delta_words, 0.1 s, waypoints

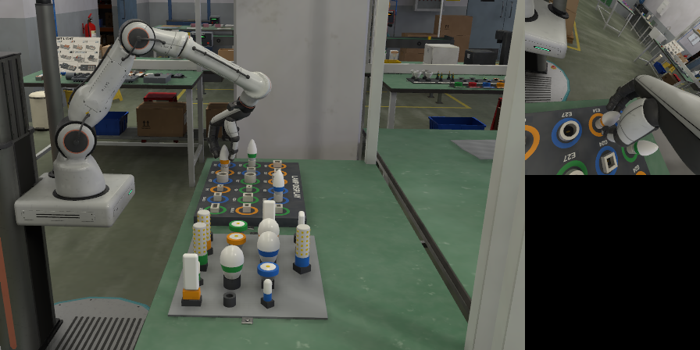R -127 568 1898, 0 100 0, -76 0 65, 39, tips 21 36 177, 34 97 178, 9 96 178, -14 58 94, -31 55 85. Base. Camera 662, 0 32 95, 100 -1 0

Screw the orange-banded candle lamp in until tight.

R left 1 cw 1 close 3t500503500i500498500m500498500l500500500 B500500500
